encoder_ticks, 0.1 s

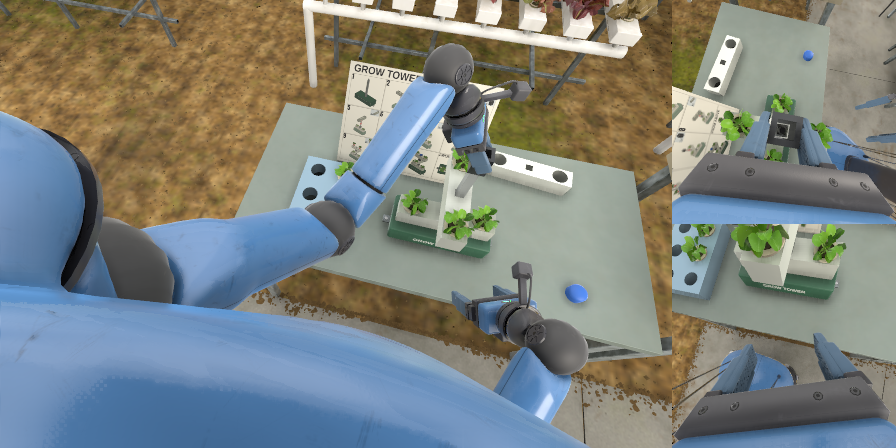R joints 13 -28 140 21 -86 142, 350 -196 204, 47 25 -85, 48 -88 0, 80. L joints -22 36 88 31 -104 132, 582 -112 348, 6 -57 -82, -99 -11 0, 39. Torso joints 706. Base. Camera 88 23 891, 41 16 -90, 36 -93 0
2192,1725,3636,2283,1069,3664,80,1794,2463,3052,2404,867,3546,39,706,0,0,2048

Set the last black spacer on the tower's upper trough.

2192,1725,3636,2283,1069,3664,80,1794,2452,3044,2401,883,3535,33,706,0,0,2048
